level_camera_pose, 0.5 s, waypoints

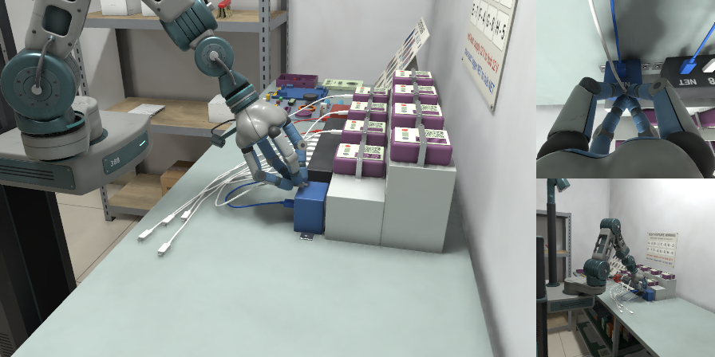R 46 382 796, 55 82 -19, 78 -41 48, 11, tips 0 -18 156, 17 0 156, 0 12 160, -5 0 156. Base. Camera 1276, 0 44 90, 100 1 0
R511595449555582481578459548011t500500500i500500500m500500500r500500500 B500500500

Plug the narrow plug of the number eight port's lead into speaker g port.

R506594450554582481578460548000t500520489i468500479m500460470r530500476
